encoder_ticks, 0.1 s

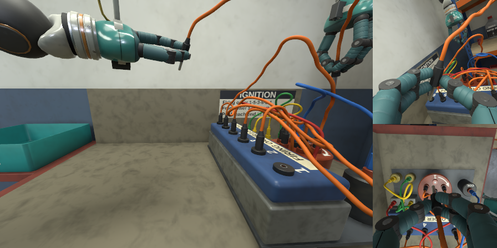R joints 122 79 -99 71 -67 98 13, 515 -416 1141, 0 0 -100, -100 -3 0, 4, tips 0 -11 145, 12 9 146, -12 10 146. L joints 73 64 -56 119 42 -5 106, 498 -16 1158, 41 -91 1, -81 -37 -46, 9, tips 0 15 145, 12 -10 146, -12 -12 146. Torso joints 469. Base. Head -4 13. Camera 200 -7 1071, 97 -7 -23, -7 -100 0
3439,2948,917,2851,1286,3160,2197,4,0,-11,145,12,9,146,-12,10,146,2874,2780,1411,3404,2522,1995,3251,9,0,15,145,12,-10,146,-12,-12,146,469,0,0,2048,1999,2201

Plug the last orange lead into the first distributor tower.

3438,2947,917,2849,1287,3160,2197,0,0,6,136,12,-6,139,-12,-5,140,2864,2778,1402,3402,2519,2013,3244,0,0,6,142,12,-3,143,-12,-4,143,469,0,0,2048,1999,2201
